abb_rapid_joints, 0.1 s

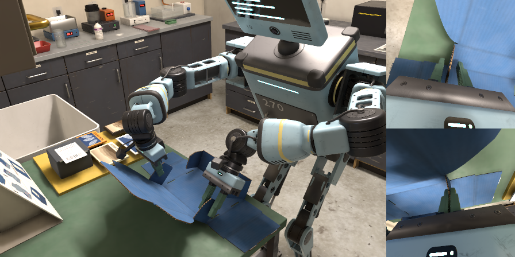R joints 119 11 -92 49 100 -100 41, 611 -119 913, -24 1 -97, -5 -100 1, 2. L joints 129 29 -112 105 52 -64 88, 611 111 902, 64 -2 -77, -5 -100 -1, 30. Torso joints 385. Base. Camera 1094 653 1562, -56 -68 -48, -75 66 -5
T_ROB_R: MoveAbsJ [119.1,10.8,-91.5,48.7,100.3,-100.2,41.3], vmax, fine, tool0;
T_ROB_R: g_MoveTo 2.3;
T_ROB_L: MoveAbsJ [129.2,28.7,-112.5,105.4,52.2,-64.1,88.1], vmax, fine, tool0;
T_ROB_L: g_MoveTo 30.2;
Set_torso [384.9];
Set_base [0.0,0.0,0.0];

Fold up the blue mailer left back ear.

T_ROB_R: MoveAbsJ [119.5,11.6,-92.4,50.9,100.4,-99.0,42.3], vmax, fine, tool0;
T_ROB_R: g_MoveTo 0.3;
T_ROB_L: MoveAbsJ [129.4,28.8,-112.4,105.8,52.3,-64.4,88.2], vmax, fine, tool0;
